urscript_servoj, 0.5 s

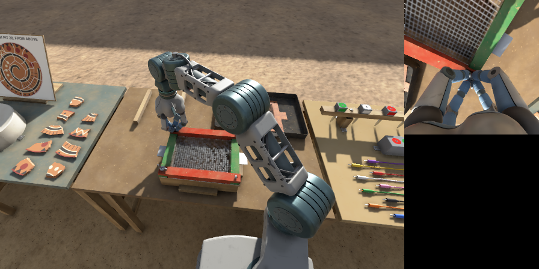R joints 8 -61 44 58 0 77 -22, 525 372 106, 0 0 -100, 26 97 0, 13, tips 0 -17 158, 15 0 157, 0 16 158, -17 0 155. Torso joints 520. Base. Head 9 50. Camera 16 175 688, 64 10 -77, 16 -99 0
servoj([0.1419, -1.0595, 0.7728, 1.0162, -0.0083, 1.3519, -0.3844])
rq_move(234)
set_thumb([0.000, -0.017, 0.158])
set_index([0.015, 0.000, 0.157])
set_middle([0.000, 0.016, 0.158])
set_ring([-0.017, 0.000, 0.155])
set_torso([0.520])
set_base([0.000, 0.000, 0.0000])
set_head([0.1562, 0.8722])

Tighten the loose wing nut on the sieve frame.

servoj([0.0989, -1.0112, 0.7360, 1.0794, 0.0053, 1.3236, 0.6490])
rq_move(255)
set_thumb([0.000, -0.008, 0.154])
set_index([0.005, 0.000, 0.151])
set_middle([0.000, 0.001, 0.151])
set_ring([-0.011, 0.000, 0.153])
set_base([0.000, 0.000, -0.0001])
